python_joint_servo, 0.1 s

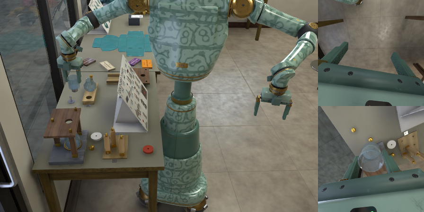R joints -25 59 23 107 100 -114 39, 271 -524 295, -1 0 -100, -4 100 0, 55. L joints 25 77 -46 112 98 -91 58, 331 420 292, 0 0 -100, 0 100 0, 110. Torso joints 570. Base. Camera 1439 136 1051, -80 -15 -58, -20 98 3
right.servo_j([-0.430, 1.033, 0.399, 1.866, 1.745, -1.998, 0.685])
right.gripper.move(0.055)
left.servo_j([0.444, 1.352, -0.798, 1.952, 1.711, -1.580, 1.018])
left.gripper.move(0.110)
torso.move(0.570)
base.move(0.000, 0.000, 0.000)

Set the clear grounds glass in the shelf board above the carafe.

right.servo_j([-0.109, 1.091, 0.099, 1.750, 1.754, -1.991, 0.761])
right.gripper.move(0.045)
left.servo_j([0.443, 1.351, -0.798, 1.950, 1.711, -1.578, 1.016])
